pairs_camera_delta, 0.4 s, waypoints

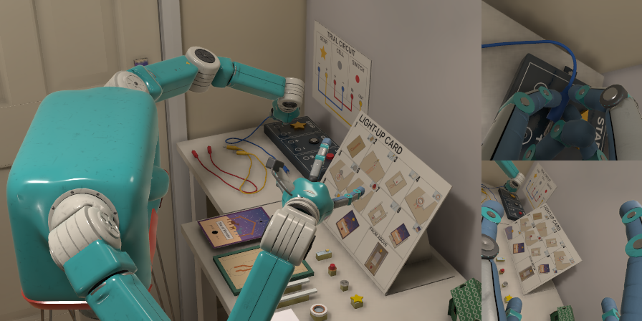R 136 36 1400, 30 -38 88, 94 24 -22, 126, tips 0 -73 123, 72 0 123, 0 72 123, -72 0 123. L 128 -130 2429, -6 27 96, -8 -96 27, 0, tips 0 18 123, 10 0 123, 0 17 79, -9 0 123. Base. Camera 1159, -2 -87 -50

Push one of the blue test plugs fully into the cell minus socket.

R: position x=+0 y=+0 z=+0 | L: position x=+0 y=-3 z=-2 thumb thumb_x=+0 thumb_y=+0 thumb_z=+0 index index_x=-15 index_y=+0 index_z=-8 middle middle_x=+0 middle_y=+0 middle_z=+0 ring ring_x=+15 ring_y=+0 ring_z=-9
